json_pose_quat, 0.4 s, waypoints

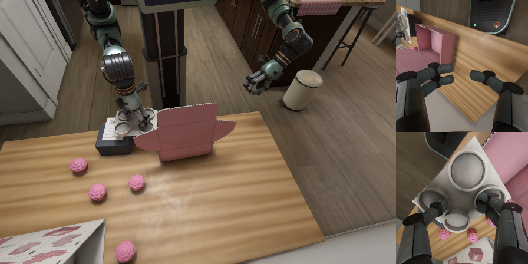R 226 -234 924, 0 0 -100, 84 54 0, 53, tips 0 -35 146, 12 35 147, -12 35 146. L 303 223 976, 1 -58 -82, -1 82 -58, 26, tips 0 22 129, 12 -21 130, -12 -21 130. Base. Camera 735 -246 1506, -51 29 -81, 41 91 6
{"right": {"position": [0.226, -0.234, 0.924], "rotation": [0.001, 0.480, 0.877, -0.001], "gripper": 0.053, "thumb": [0.000, -0.035, 0.146], "index": [0.012, 0.035, 0.147], "middle": [-0.012, 0.035, 0.146]}, "left": {"position": [0.303, 0.223, 0.976], "rotation": [0.002, -0.004, 0.953, -0.303], "gripper": 0.026, "thumb": [0.000, 0.022, 0.129], "index": [0.012, -0.021, 0.130], "middle": [-0.012, -0.021, 0.130]}, "base": [0.000, 0.000, 0.000]}

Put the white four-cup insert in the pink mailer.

{"right": {"position": [0.226, -0.238, 0.924], "rotation": [0.001, 0.480, 0.877, 0.001], "gripper": 0.038, "thumb": [0.000, -0.021, 0.143], "index": [0.012, 0.023, 0.145], "middle": [-0.012, 0.025, 0.145]}, "left": {"position": [0.302, 0.219, 0.977], "rotation": [0.002, -0.003, 0.954, -0.301], "thumb": [0.000, 0.022, 0.130]}, "base": [0.003, 0.013, 0.016]}
